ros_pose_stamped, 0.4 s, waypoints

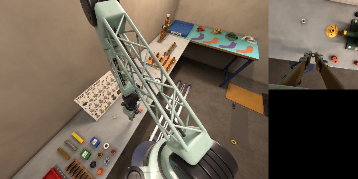R 365 213 871, -3 -2 -100, 82 -58 -1, 18. Base. Head -2 55. Camera 53 208 1761, 58 -2 -82, -4 -100 0
pose: {position: {x: 0.3654, y: 0.2130, z: 0.8709}, orientation: {x: 0.888, y: 0.460, z: -0.018, w: 0.003}}
gripper: {position: 0.0183}
base: {forward: 0.0000, left: 0.0000, turn_left: 0.000}
head: {pan: -0.038, tilt: 0.955}

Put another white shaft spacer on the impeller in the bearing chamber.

pose: {position: {x: 0.4560, y: 0.1972, z: 0.9834}, orientation: {x: 0.888, y: 0.460, z: -0.002, w: 0.003}}
gripper: {position: 0.0128}
base: {forward: -0.0001, left: 0.0000, turn_left: 0.000}
